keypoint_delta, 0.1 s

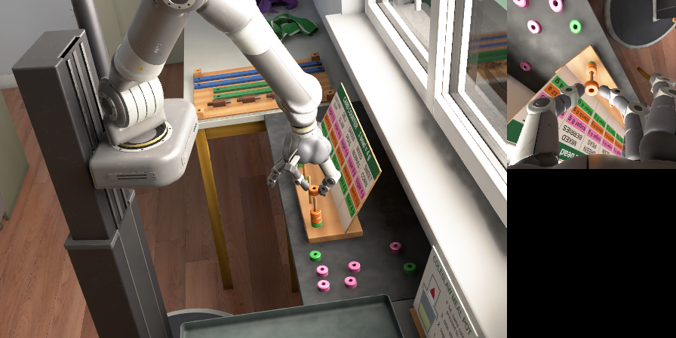R 47 933 1266, 8 99 12, -84 0 54, 24, tips 0 -25 176, 30 107 170, 0 22 178, -30 106 171. Camera 1083, -6 56 82, 99 11 0

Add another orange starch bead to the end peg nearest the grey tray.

R500505500487500508513500492t500503499i500503498m500496499r500503499
